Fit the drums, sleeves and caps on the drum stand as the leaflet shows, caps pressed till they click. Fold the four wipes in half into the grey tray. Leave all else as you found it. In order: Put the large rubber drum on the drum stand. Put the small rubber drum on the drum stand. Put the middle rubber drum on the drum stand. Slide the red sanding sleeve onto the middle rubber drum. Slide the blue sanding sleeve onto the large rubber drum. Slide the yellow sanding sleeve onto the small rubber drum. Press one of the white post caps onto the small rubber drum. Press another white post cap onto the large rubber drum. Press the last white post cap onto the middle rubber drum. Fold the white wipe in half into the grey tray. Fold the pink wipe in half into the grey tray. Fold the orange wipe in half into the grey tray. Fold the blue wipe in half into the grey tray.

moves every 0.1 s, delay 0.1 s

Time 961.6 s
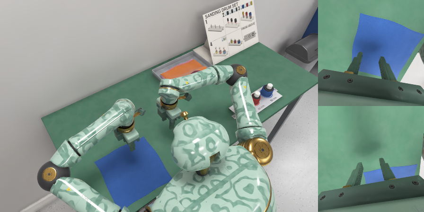C550 R507710406500600500556500417044e575660430 L466709379500600500557500418044e418668327

B499545499
B499539499
B499532499
B499525500
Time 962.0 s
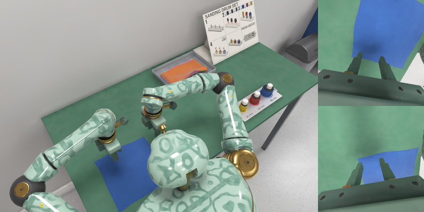C550 R493710397500600500556500417044e562660420 L453709369500600500556500417044e404668317

B499518500
B500510500
hold
hold
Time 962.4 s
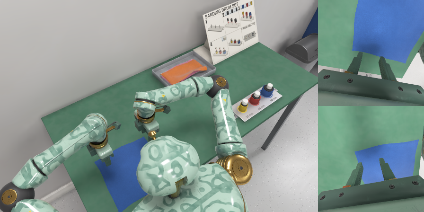C550 R489710394500600500556500417044e558660417 L448709366500600500556500417044e400668314

hold
hold
hold
hold
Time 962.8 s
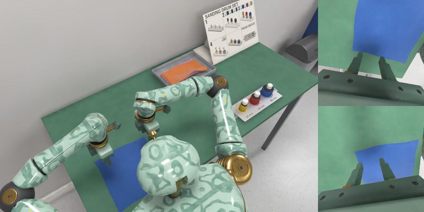C550 R489710394500600500556500417044e558660418 L449709366500600500556500417044e400668314

R502503496 L502503496
R504508492500501500500 L503508492500501500500
R506515486 L504516488
R508521482500501500500 L506521484500502500500
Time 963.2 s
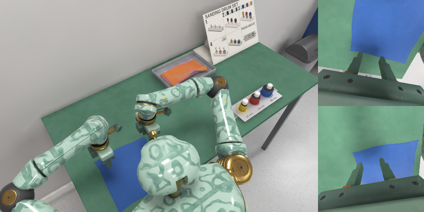C550 R491714391500600500555500417044e558662418 L450713363500600500556500417044e399670313

R509524480500502500500 L507525481500502500500
R509524479 L507525480500502500500
R508525480500502500500 L507526482499502500500
R507525484 L505525486499502500500
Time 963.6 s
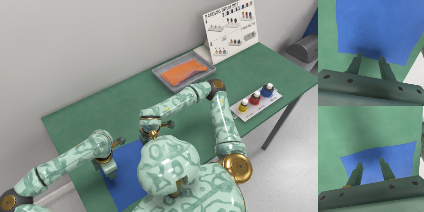C550 R494724382500600500553500415044e556668420 L453724356499600500553500415044e396676311

R505524490 L503524492
R502521496 L501521496
R501516499 L501514499
R500509499 L501508500e498512500
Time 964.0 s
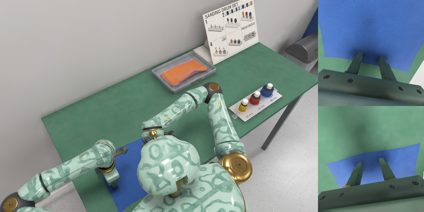C550 R496733380500600500553500415044e555673421 L453733354500600500552500415044e396683311

R500506499 L501505499e499509500
R500505500 L500505499
hold
hold
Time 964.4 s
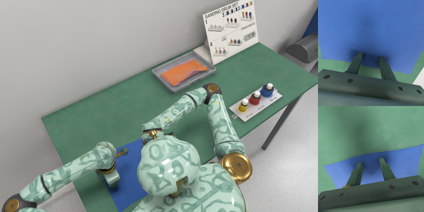C550 R496735380500600500553500415044e555674421 L453734354499600500552500415044e396685311

R500503500500500500492 L500502500500500500492
hold
hold
hold
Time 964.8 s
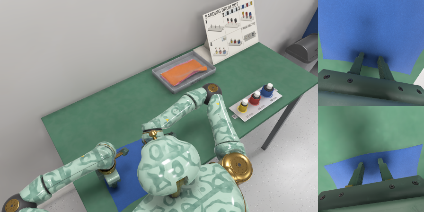C550 R496735380500600500553500415037e554674421 L453734354499600500552501415037e396685311

R500503500500500500490 L500502499500500499490
hold
R500503500500500501497 L500502499499500500497
R500503500500500501490 L500502499499500500490
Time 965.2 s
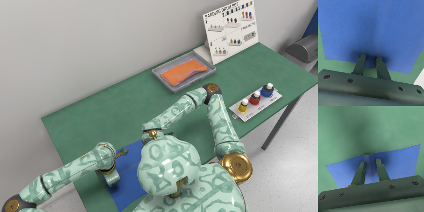C550 R496735380500600500553500415026e555674421 L453734354500600500552501415025e396685311

R500503500500500500490
L500502499500500500497
hold
hold
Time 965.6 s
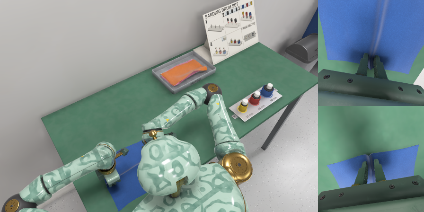C550 R496735380500600500552500415017e555674421 L453734354499600501552501415016e396685311

R500503501500500500491 L500502500499500499492
R500503501500500500491 L500502500499500499492
R500503501500500500495 L500502500500500500495
hold
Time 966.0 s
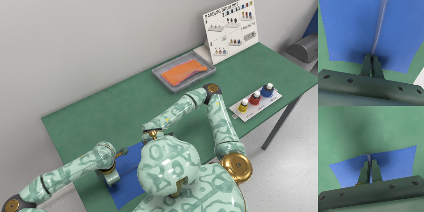C550 R496735380500600500553500415008e555674421 L453734354500600500552500415002e396685311

hold
hold
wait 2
R500499501 L500498499
R500494501 L500492499499499500500
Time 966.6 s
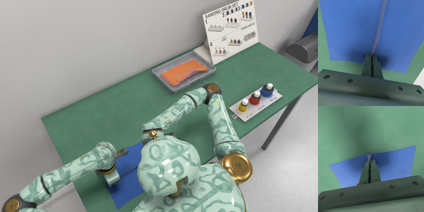C550 R496734380500600500553500415003e555674421 L453734354500600500552501415002e396685311

R500485501500499500500 L501484499
R500477501500498500500 L501477499500499500500
R500473501500498500500 L501474499500498500500
R500472501500498500500 L501472499500498500500
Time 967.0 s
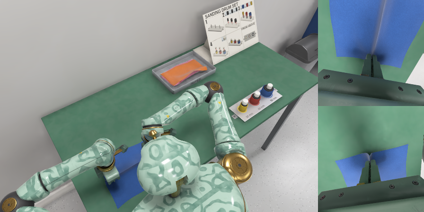C550 R495726380500600500554500416003e556669420 L454725354500600500554500416002e396678311

R499472501 L501472499500498500500
R499473502500498500500 L500472499500498500500
R497473504 L498473502500498500500
R495474507501498500500 L497474506500498500500
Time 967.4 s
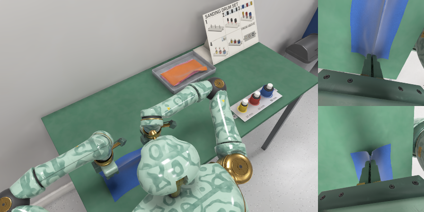C550 R494715382499600500556500417003e557663418 L453714354500600500556500417002e397668309

R492475512503498501500 L493475512502498502500
R488477519505499503500 L488477518505499504500
R482480527508500506500 L483480527508500506500e504496505
R478483534510500507500 L478483534510500507500
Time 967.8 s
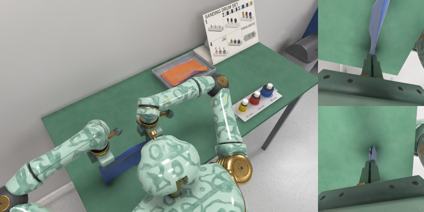C550 R489705389495600506557508419003e557656416 L449704361495600506557508418002e399663310

R475484538510500507500 L475485538510500507500
R474485539510500507500 L474485540511500507500
R474486540511500508500 L474487540511500508500
R474488540511500508500 L475489541511500508500
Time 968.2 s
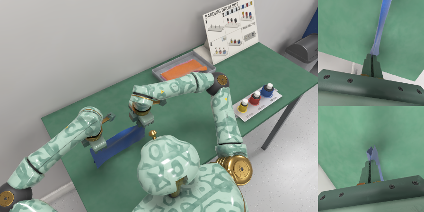C550 R479699406486597520556525421003e556653414 L438698378485597520556525421002e401664314

R473490541511500508500 L475490541511500508500
R473492541511500508500 L474492541512500507500e504517515
R473494541511500508500 L473494542512500507500e504522516
R472495541511500508500 L473496542512500508500e505523516
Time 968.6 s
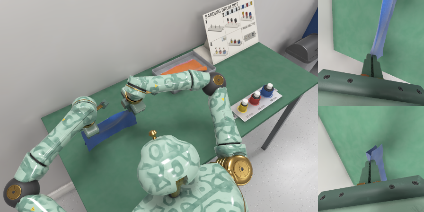C550 R467695423476591534552542426002e552654414 L427694395476591534553541426002e403670320

R473498542511500508500 L474498542512500508500e507522517
R473498542511500508500 L474498542512500508500e508522516
R473499541511500508500 L474498542512500508500
R473498541511500508500 L474498541512500508500
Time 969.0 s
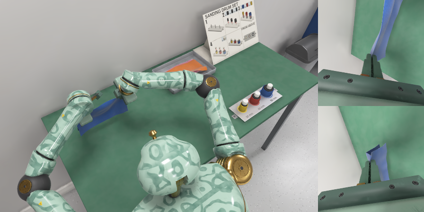C550 R456694441467582547547557433003e546657414 L415693413467582546548557433002e407678327

R474498539511500508500 L475498539511501508500
R476498537510499508500 L477498537510501508500
R480498531509499507500 L480498532510500506500
R484499524507500505500 L485498526508500505500
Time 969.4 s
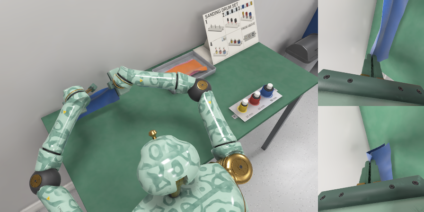C550 R446694457460572557541570442003e540663414 L405693428460572556542569441002e411683333

R488499517505500504500 L489498517506500504500
R492499510504500503500 L493498511504500503500
R496499505
hold
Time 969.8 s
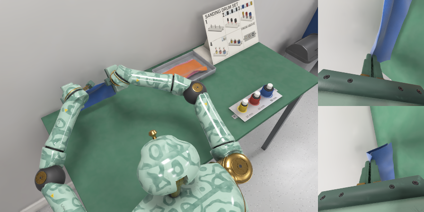C550 R443694462457567561539574445003e537665414 L402693433457567560539574445002e413683334

L501499500
hold
hold
hold
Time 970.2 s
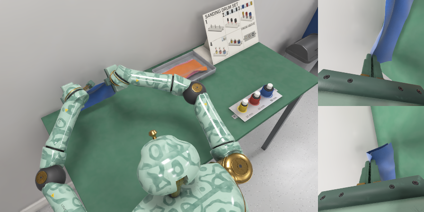C550 R443694462457567561539574445003e537665414 L402693434457567560539574445002e413683335

hold
R500499499 L500499499
L500499498
R500499498
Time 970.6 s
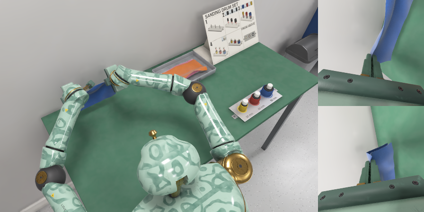C550 R442694462457567561539574445003e537665414 L402693433457567560539574445002e413683334

hold
hold
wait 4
B500496500
B500488500
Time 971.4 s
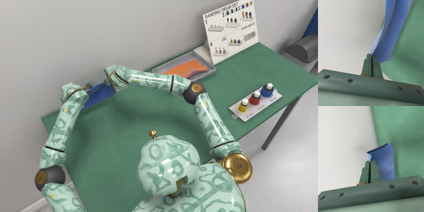C550 R442694462457567561539574445003e537665414 L402693433457567560539574445002e413683335

B501480501
R502499501 B501472501
B501464501
B502457501
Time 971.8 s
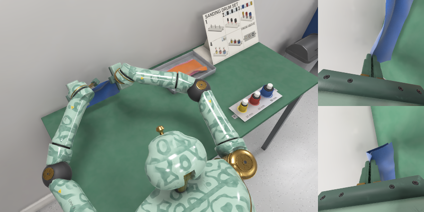C550 R450694467457567561539574445003e546665421 L409693439457567560539574445002e422683341

B502451501
B502445501
B502440501
B502435501
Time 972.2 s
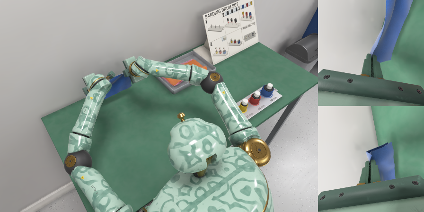C550 R466694480457567561539574446003e563665434 L426693451457567560539574445002e440683354

B502431501
B503429502
B503428502
B503427501
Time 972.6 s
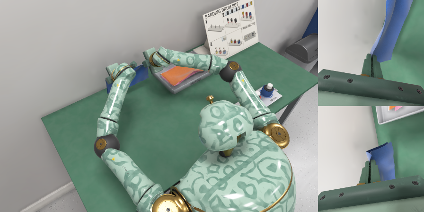C550 R489694497457567560539574446003e587665452 L449693468456567560539574445002e464683371

B503426501
B503428501
B502430502
L499499499501500500500 B502433502
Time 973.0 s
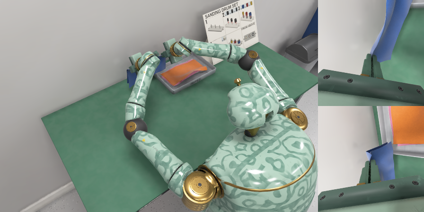C550 R513694515456567560539574446003e611665470 L473693486456567560539574445002e488683389

B502437501
B502442501
B502447501
B502454501
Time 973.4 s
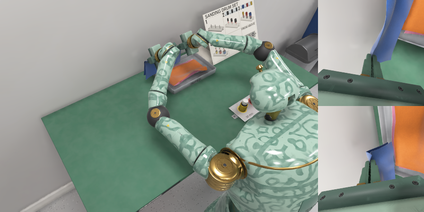C550 R533694530456567560539574446003e630665485 L493693501456567560540574446002e508683404

B502461501
B501468500
B501475500
B501483500
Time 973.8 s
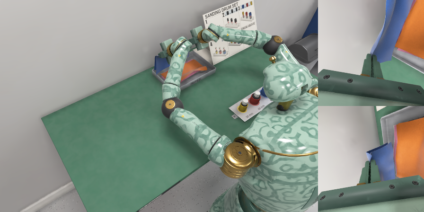C550 R545694540456567560539574446003e641665494 L505693511456567560540574446002e519683412

B500492500
hold
hold
hold
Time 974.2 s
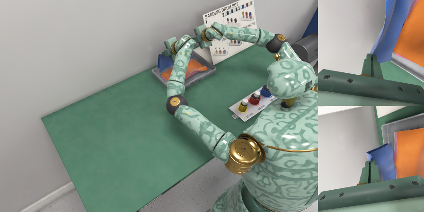C550 R547694541456567560540574446003e643665495 L507693512456567560540574446002e520683413

hold
hold
hold
hold
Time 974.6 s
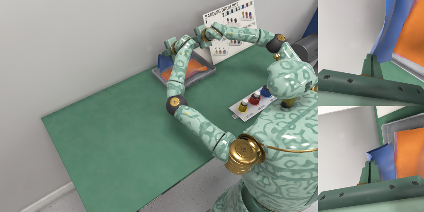C550 R548694541456567560540574446003e643665495 L507693512456567560540574446002e520683413

hold
hold
hold
hold
R502503501 L502502502
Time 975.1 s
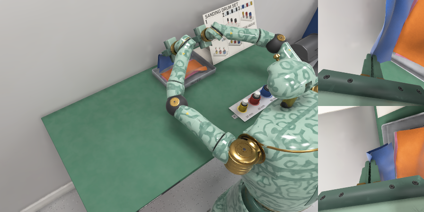C550 R547694541456567560540574446003e643665495 L507693512456567560540574446002e520683413

R504506504 L503506504
R506510507500501500500 L505511507500501500500
R507512508 L506513508
R507514506500501500500 L507514508500501500500
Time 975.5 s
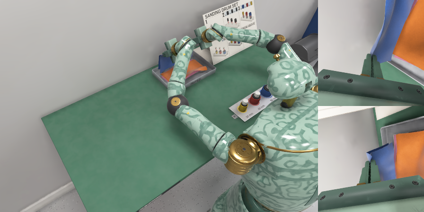C550 R549698544457567560539574446003e644667497 L509697515457567560540574446002e522685415

R507514504 L506513506
R506513500 L506512501500501500500
R506512496499500499500 L506511495499501499500
R507509492 L506509491
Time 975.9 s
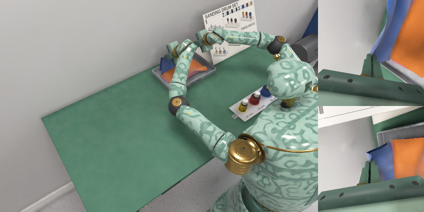C550 R552704544457568560539574445003e647670498 L511703516457568560539574445002e522688415

R508507489498501499500 L507507489499500499500
R508505489 L508506488498500499500
R508505488498500499500 L508506489
R508506489 L508505489498500499500
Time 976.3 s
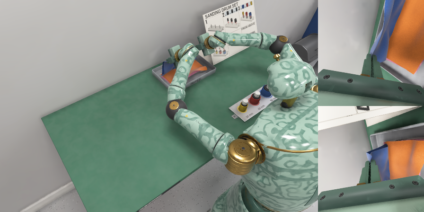C550 R555707540458569559540572443003e650670499 L514706512458569559540572443002e520691413

R508506489499500499500 L507506489
R507507489498500498500 L507507489498500499500
R507509489498500498500 L508509489498500498500
R508510489498500498500 L508510489498500498500
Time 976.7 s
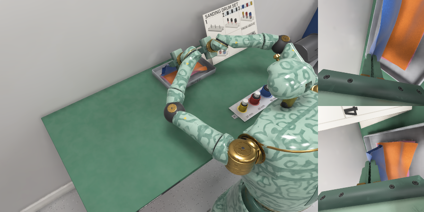C550 R558710536460572557541570442003e653670500 L518709507460571557541570442002e518693411

R508511489498500498500 L507511489497500498500
R507511489497500498500 L507511490
R507512490497500499500 L508512490498500499500
R508512490498500499500 L507512489497500498500
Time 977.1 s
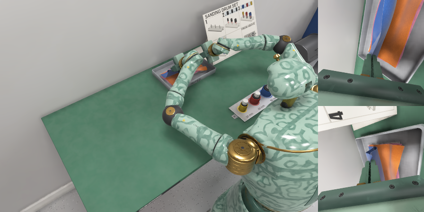C550 R561715531461574554543567439003e655671501 L521714503461574555543567440002e516695409

R508511490498500498500 L507511489497500498500
R507511490497500498500 L507511490497500498500
R507511490497500498500 L508512490
R507511490498500498500 L507511490498500499500
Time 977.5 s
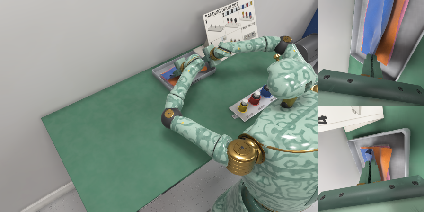C550 R564721527463577552545563437003e657672502 L524720499463577552544564437002e515698407

R507510490498500498500 L507510490498500498500
R506509491498500499500 L506509491497500498500
R506507492498500499500 L505507492497500499500
R505505493498500498500 L505505493498500499500
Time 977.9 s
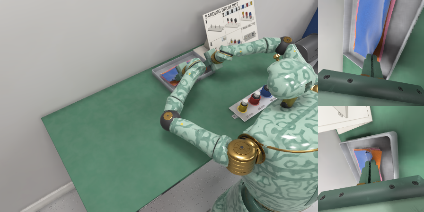C550 R567725524465579550546561435003e658673502 L526724495465579550546561435002e514699406

R504504494498500498500 L504504494498500498500
R502502496 L502502496
hold
hold
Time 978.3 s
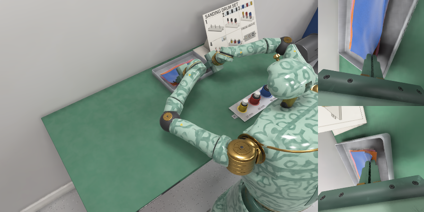C550 R568726522466581548547559434003e658673502 L527725494466581548547559434002e514700405

hold
L501499500
hold
R501499500
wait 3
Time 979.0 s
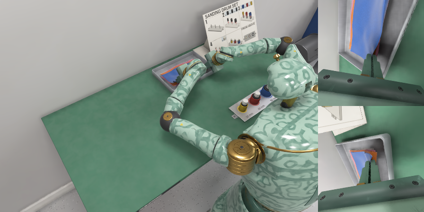C550 R568726522466581548547559434003e658673502 L527725494466581548547559434002e514700405

R501500500500500500520 L500499499500500500520
hold
hold
R500499499
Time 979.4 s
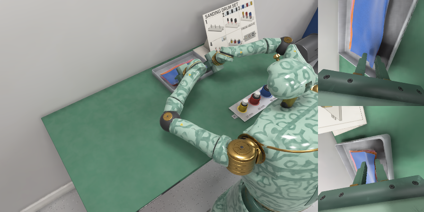C550 R568726523466581548547559434023e658673502 L527725494466581548547559434022e514700405

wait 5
L501500500
hold
hold
hold
R502495497 L502495497
R504491495 L504491495
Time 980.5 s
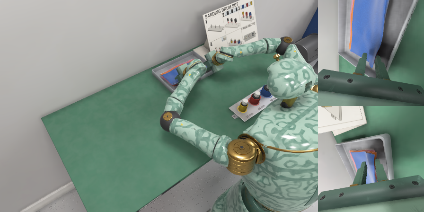C550 R568726522466581548547559434023e658673502 L527725494466581548547559434022e514699405

R505488493 L505488493
R506487492 L505487492
R506486492499500500500 L506486491499500500500
R507486490498500499506 L507486490498500499506
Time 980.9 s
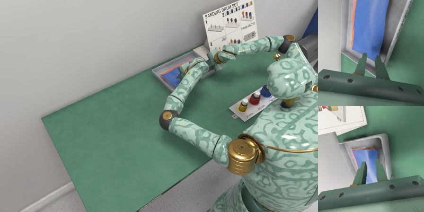C550 R570720519466581548547559434023e661670502 L529719491466581548547559434022e513696405

R510484487495500496500 L510484487495500496500
R512482482492500494512 L512482483491500494512
R516479476488500492500 L516479476488500492500
R521478470486500490524 L521478470485500490525
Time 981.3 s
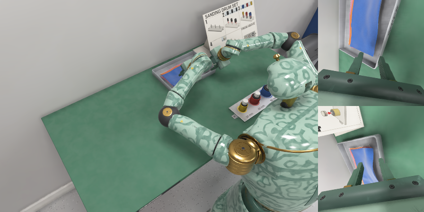C550 R575713512472588538551547428040e662664501 L534712484473588539551547428040e513687405

R526480463485500489500 L526479463484499489500
R530482458484500488523 L529481459484499489523
R531484457484500488500 L530483456484500489500
R530484458485500489516 L530484457484500489515
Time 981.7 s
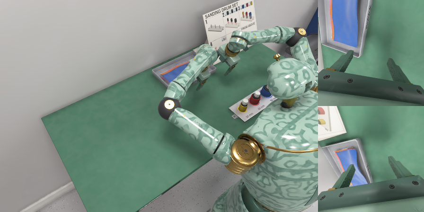C550 R587705496487597518556522420088e665657498 L546704468487597519556523421089e512672402

R527486462487500490500 L527486462486500491500
R523489468489500492506 L522488468488500492506
R516492477492500494500 L516492477491500494500
R510495485494500496500 L510495485494500496500
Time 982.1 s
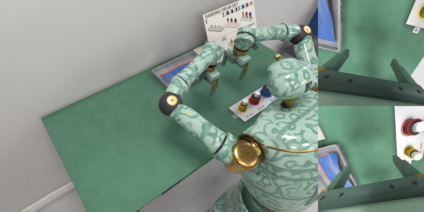C550 R596701483498600503558504418110e667654497 L555700454498600503558503418110e513663398

R505497493 L505497492
L502498497
R501499499
hold
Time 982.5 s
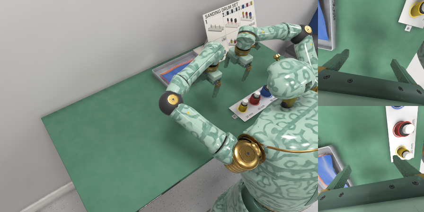C550 R597700481500600500558500418110e667654497 L556699453499600500558500418110e513662398

hold
hold
R500500500
hold
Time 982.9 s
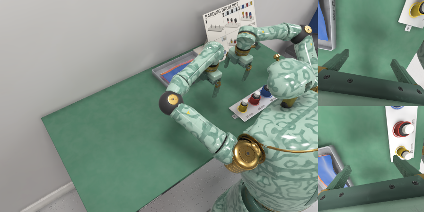C550 R597700481500600500558500418110e667654497 L556699453500600500558500418110e513662398

hold
hold
hold
hold
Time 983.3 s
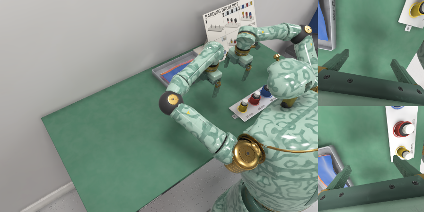C550 R597700481500600500558500418110e667654497 L556699453500600500558500418110e513662398

done
